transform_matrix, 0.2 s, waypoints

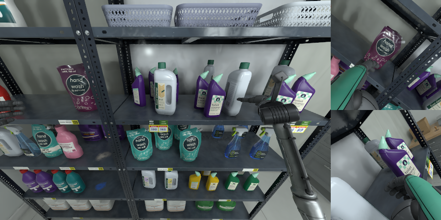R 567 -375 113, 96 16 -25, 16 -99 0, 78, tips 15 0 124, 21 94 125, 4 93 125, -13 94 122, -27 92 108. L 330 390 155, 55 -79 -26, -82 -57 -1, 96, tips 15 36 106, 21 -130 107, 4 -131 108, -13 -131 105, -30 -123 86. Base. Camera 93 1 299, 89 1 -46, 1 -100 0
right matrix: 0.248 0.160 0.956 0.567 0.036 -0.987 0.156 -0.375 0.968 -0.004 -0.250 0.113; gripper: 0.078; thumb: 0.015 0.000 0.124; index: 0.021 0.094 0.125; middle: 0.004 0.093 0.125; ring: -0.013 0.094 0.122; little: -0.027 0.092 0.108
left matrix: 0.144 -0.820 0.554 0.330 -0.215 -0.572 -0.791 0.390 0.966 -0.006 -0.258 0.155; gripper: 0.096; thumb: 0.015 0.036 0.106; index: 0.021 -0.130 0.107; middle: 0.004 -0.131 0.108; ring: -0.013 -0.131 0.105; little: -0.030 -0.123 0.086
base: 0.000 0.000 0.000

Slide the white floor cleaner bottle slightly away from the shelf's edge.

right matrix: 0.250 0.082 0.965 0.577 0.017 -0.997 0.080 -0.359 0.968 -0.004 -0.250 0.118; little: -0.028 0.095 0.107
left matrix: 0.144 -0.820 0.554 0.330 -0.215 -0.572 -0.791 0.390 0.966 -0.005 -0.258 0.155; thumb: 0.014 0.036 0.106; index: 0.021 -0.130 0.108; little: -0.031 -0.124 0.084
